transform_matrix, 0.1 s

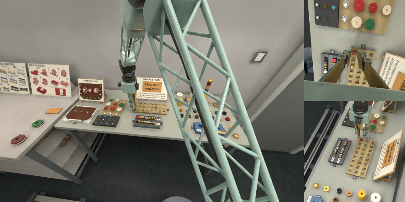R 686 443 66, 0 0 -100, 100 0 0, 26. Camera 64 219 660, 76 8 -65, 11 -99 0
matrix: -0.003 1.000 -0.001 0.686 1.000 0.003 0.002 0.443 0.002 -0.001 -1.000 0.066; gripper: 0.026

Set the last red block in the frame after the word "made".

matrix: -0.003 1.000 0.000 0.686 1.000 0.003 0.000 0.443 0.000 0.000 -1.000 0.060
